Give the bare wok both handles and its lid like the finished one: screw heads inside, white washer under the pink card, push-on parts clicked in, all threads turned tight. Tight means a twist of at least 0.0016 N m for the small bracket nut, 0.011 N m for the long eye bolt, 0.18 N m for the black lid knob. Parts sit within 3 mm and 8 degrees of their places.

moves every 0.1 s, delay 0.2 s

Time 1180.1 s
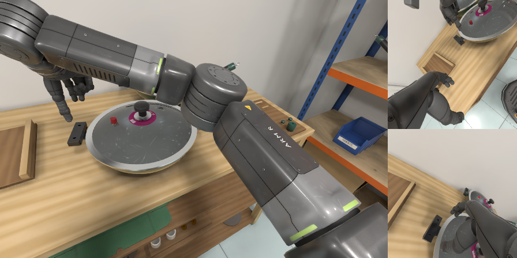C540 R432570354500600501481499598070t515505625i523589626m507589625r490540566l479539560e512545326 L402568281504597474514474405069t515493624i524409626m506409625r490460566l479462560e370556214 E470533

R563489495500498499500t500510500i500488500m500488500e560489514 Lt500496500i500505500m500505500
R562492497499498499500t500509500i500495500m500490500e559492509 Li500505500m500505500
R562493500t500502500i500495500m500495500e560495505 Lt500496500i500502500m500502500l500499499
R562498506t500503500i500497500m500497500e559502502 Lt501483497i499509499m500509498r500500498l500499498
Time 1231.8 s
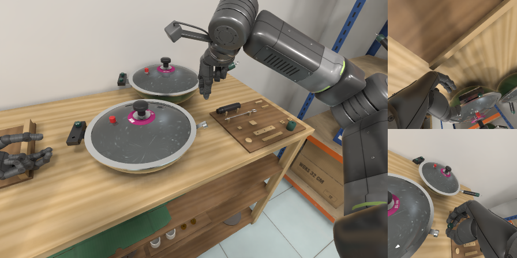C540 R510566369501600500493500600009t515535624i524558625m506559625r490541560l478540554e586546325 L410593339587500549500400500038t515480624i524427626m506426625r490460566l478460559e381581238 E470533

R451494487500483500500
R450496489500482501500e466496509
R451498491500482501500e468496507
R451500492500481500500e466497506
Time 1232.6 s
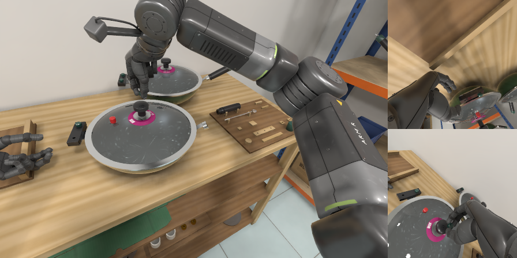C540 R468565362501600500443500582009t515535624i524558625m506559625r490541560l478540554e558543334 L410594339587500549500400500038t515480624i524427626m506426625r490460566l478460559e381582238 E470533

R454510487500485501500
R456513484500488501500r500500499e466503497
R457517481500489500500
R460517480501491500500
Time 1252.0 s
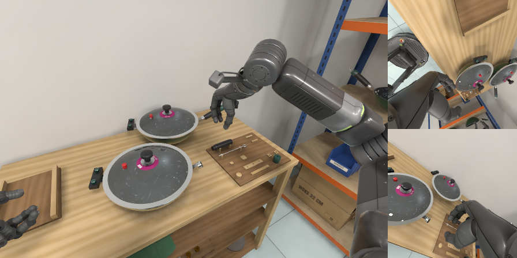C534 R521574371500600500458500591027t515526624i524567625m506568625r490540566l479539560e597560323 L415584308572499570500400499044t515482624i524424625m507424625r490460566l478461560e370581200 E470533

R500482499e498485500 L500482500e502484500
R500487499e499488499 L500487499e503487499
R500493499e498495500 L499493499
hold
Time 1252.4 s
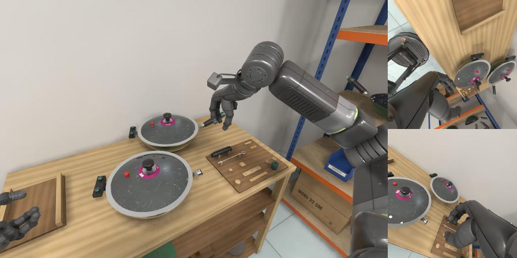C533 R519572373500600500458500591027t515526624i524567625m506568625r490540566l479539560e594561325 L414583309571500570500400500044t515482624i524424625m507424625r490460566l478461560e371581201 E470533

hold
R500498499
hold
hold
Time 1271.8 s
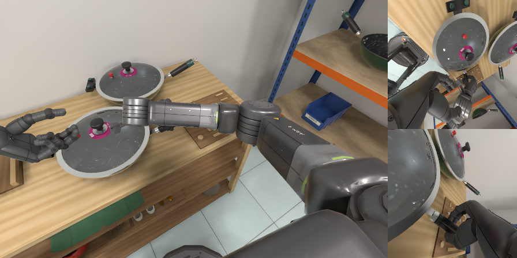C551 R478628360547588509482499598026t515525624i524566625m506566626r490542559l478541553e539585322 L426579318581500558500400500044t515482624i524424625m507424625r490460566l478461560e368577218 E478550

Rt500503500i500499500m500498500
Rt500501500i500500501m500499500
Rt500499500i500501500m500501500
Rt500498500i500502500m500502500
Rt500498499i500503499m500503499
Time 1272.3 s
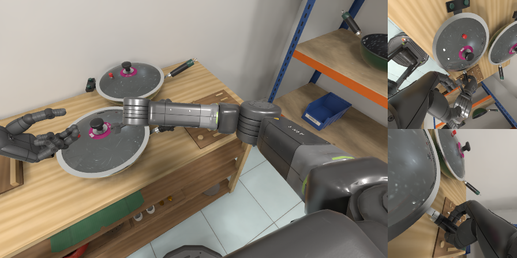C551 R478628360547588509482499598027t515525624i524566626m507566627r490542559l478541553e539585322 L426579318581500558500400500044t515482624i524424625m507424625r490460566l478461560e368577218 E478550

Rt500497500i500503500m500503500
Rt500499500i500503500m500504499r500500502l500500502
Rr500500503l500500503
Rr500501503l501498505
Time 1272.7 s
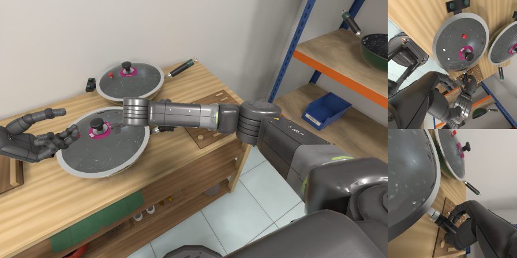C551 R478628360547588509482499598032t515522624i524569625m507569626r490542559l478541553e539585322 L426579318581500558500400500044t515482624i524424625m507424625r490460566l478461560e368577218 E478550

Rr500500502l501498503
Rr500500502l501499503
hold
Rr500500502l500500501
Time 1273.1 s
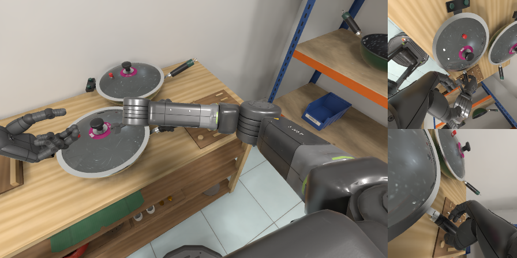C551 R478628360547588509482499598035t515522624i524571625m507572625r490542563l479539558e539585322 L426579318581500558500400500044t515482624i524424625m507424625r490460566l478461560e368577218 E478550

Rr500499501
hold
R498493499t500495500i500505500m500505500r500499501 L503499499501502502500t500501500i500499500m500499500
R493482498 L506500498504505505500
R502476501500502503500i500504500m500503500 L510501497507509509500
R525477509498504506500r500499501e526490508 L514501496510513513500
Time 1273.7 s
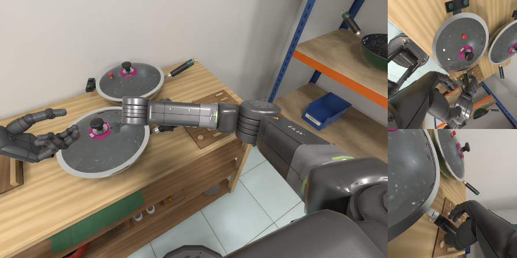C551 R477627360547588509482499598040t515520624i524574625m507575625r490541565l479539559e539585322 L426579318583501556502400499044t515483624i524423625m507423625r490460566l478461560e368577218 E478550

R548483516496506509500e548493507 L517501496511516515500
R559491519496506510500e558498501 L519501496512517516500
R562498519497507510500e561500495 L519501496512517516500
R561501519498507510500e559498491 L518501495512517516500
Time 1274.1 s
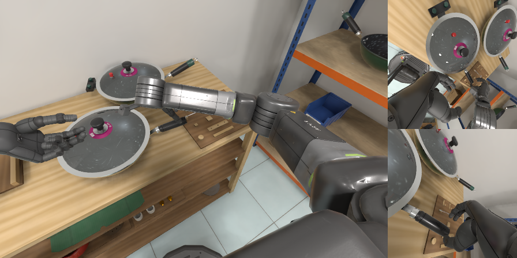C550 R497623371537593503489501599044t515517624i524576625m507576625r490540566l479539559e560586330 L438585321592511538520404480045t515483624i524423625m507423625r490460566l478461560e375582227 E478550

R560503519499507510500 L515501496512517515500
R560506519499507511500 L515502497511518515500
R559508518500508511500 L515503498511518515500
R561511518501508510500 L515502499511518515500
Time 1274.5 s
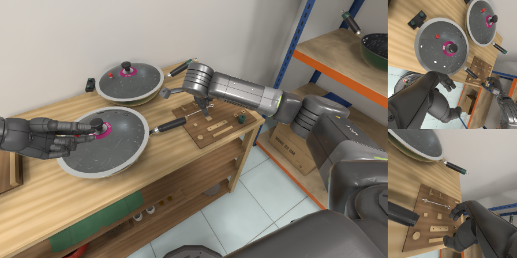C551 R516620373523597498499503600044t515517624i524576625m507576625r490540566l479539559e579581318 L439582313595527517532416457045t515483624i524423625m507423625r490460566l478461560e370577228 E478550

R560513518502508510500e545490476 L515502499511518514500
R558514518502508510500 L515502498510518514500
R552517515503508509500 L515502498511519515500
R541523511503506508500 L514503498511519515500
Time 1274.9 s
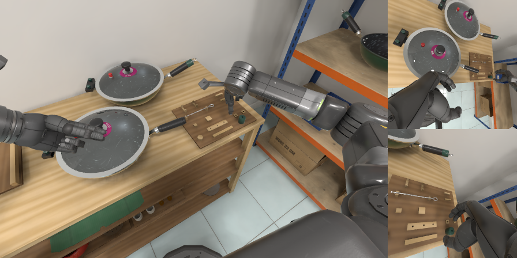C551 R538625380509600497509502600044t515517624i524576625m507576625r490540566l479539559e593579311 L445584313590543500534429438045t515483624i524423625m507423625r490460566l478461560e371577233 E478550

R526524507502504505500 L513503499510519514500
R512520503 L513503500509519514500
R501514500 L512503500509519514500
L512503500510519513500
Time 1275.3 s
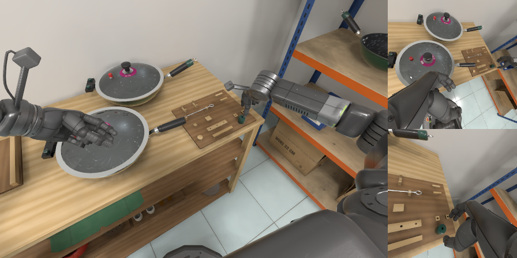C551 R552635384499600500517500599044t515517624i524576625m507576625r490540566l479539559e603577303 L450587312577562485527447420045t515483624i524423625m507423625r490460566l478461560e373576241 E478550

L513504500510519513500
R500498498 L514504499510520514500
L513504499509520514500
L513504500509520514500
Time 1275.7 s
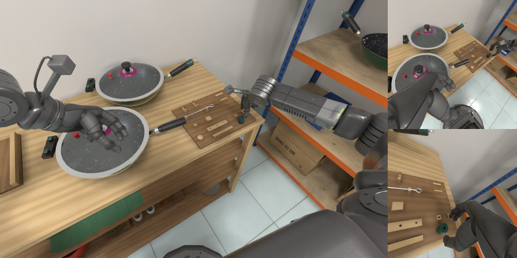C551 R552638384500600500517500599044t515517624i524576625m507576625r490540566l479539559e603578302 L455589312557579476512463408045t515483624i524423625m507423625r490460566l478461560e377574249 E478550

L512505501509519514500
L512505501509519514500
L511506501508520514500
L511506501508520513500
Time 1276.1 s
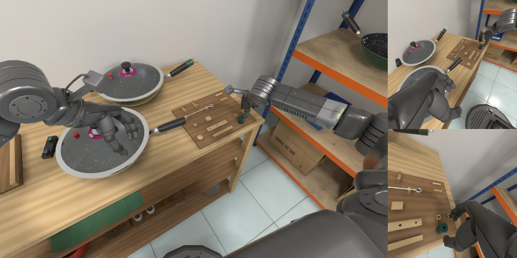C551 R553638384500600500517500599044t515517624i524576625m507576625r490540566l479539559e603578302 L459592313532591474490476403045t515483624i524423625m507423625r490460566l478461560e381572257 E478550

L512506501508520513500
L512506501508520514500
L511507501508520514500
L511507501508521514500
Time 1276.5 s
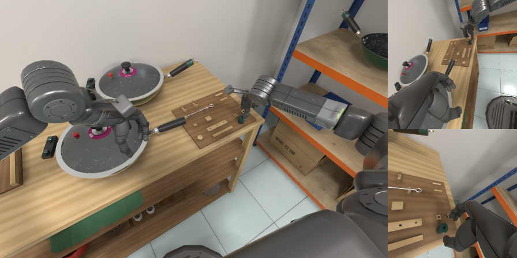C551 R552638384500600500517500599044t515517624i524576625m507576625r490540566l479539559e603578302 L464595314506598479466482408045t515483624i524423625m507423625r490460566l478461560e386569263 E478550

L510507501508520514500
L509507502508520514500e512490513
L509508502507520514500e513490513
L509509502507520515500e514491513
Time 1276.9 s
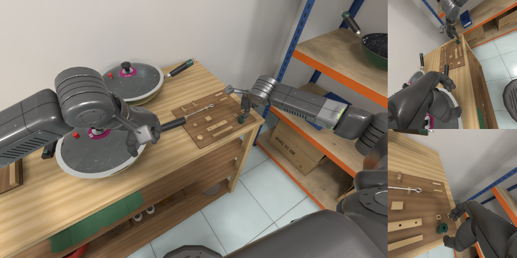C551 R552638384500600500517500599044t515517624i524576625m507576625r490540566l479539559e603578302 L467599316478597495441483421045t515483624i524423625m507423625r490460566l478461560e392566270 E478550

L509509502507520515500
L509509502507520515500
L508509503507520514500
L507510503507520514500
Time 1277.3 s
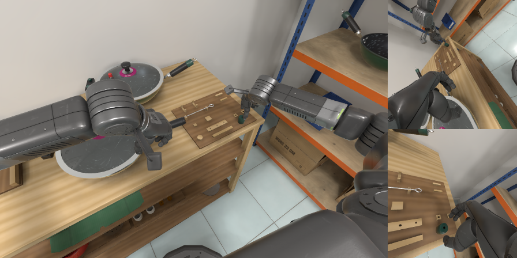C551 R552638384500600500517500599044t515517624i524576625m507576625r490540566l479539559e603578302 L470602317461591511427476436045t515483624i524423625m507423625r490460566l478461560e396563274 E478550

L507510503507519515500
L507510503507519516500
L506511504507519516500
L505511505507519515500
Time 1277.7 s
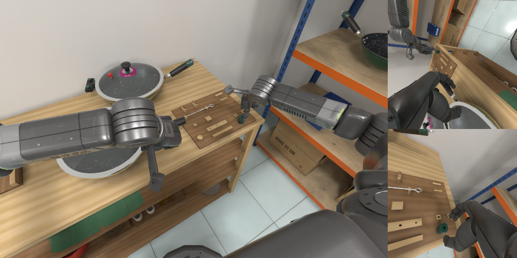C551 R552638384500600500517500599044t515517624i524576625m507576625r490540566l479539559e603578302 L473607320448579533418464456045t515483624i524423625m507423625r490460566l478461560e401561278 E478550

L505511505507519515500
L505511505507519516500
L504511505506519516500
L504511505506519516500
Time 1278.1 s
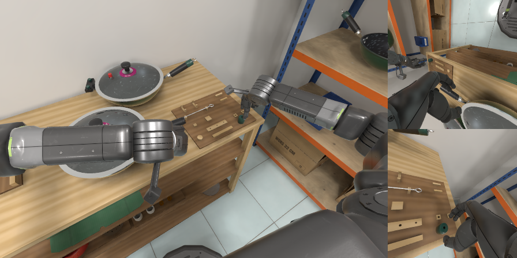C551 R552638384500600500517500599044t515517624i524576625m507576625r490540566l479539559e602578302 L476611324444562556418449475045t515483624i524423625m507423625r490460566l478461560e406559281 E478550

L503511506507518516500e514491507
L503512507507518517500e514492507
L502512508507517517500
L502513508507517517500
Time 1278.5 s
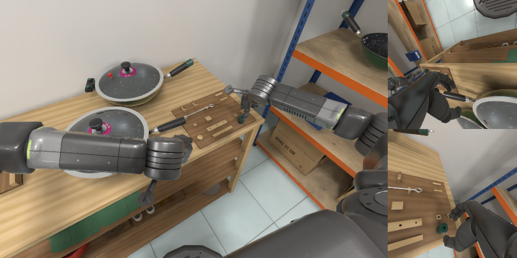C551 R552638384500600500517500599044t515517624i524576625m507576625r490540566l479539559e602578302 L478615328450542576428431490045t515483624i524423625m507423625r490460566l478461560e411556283 E478550

L502513508507518518500
L501513508507518518500e510506503
L501512509507517517500e502518499
L500513509507516516500e497525496
